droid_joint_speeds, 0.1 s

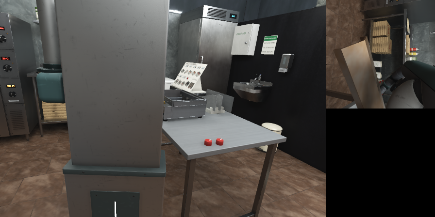R joints -11 66 67 -6 -55, 827 134 980, 52 -40 -76, 61 79 0, 33, tips 15 13 124, 15 77 125, 6 45 62. Torso joints 774. Base. Camera -549 -102 1205, 96 -4 -29, -2 -100 6

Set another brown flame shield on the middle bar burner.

[0.14, -0.05, 0.10, -0.05, 0.02, 0.82, 0.000, 0.000, 0.000, 0.000, 0.000, 0.000, 0.000, 0.000, 0.000, 0.000, 0.000, 0.000, 0.00]
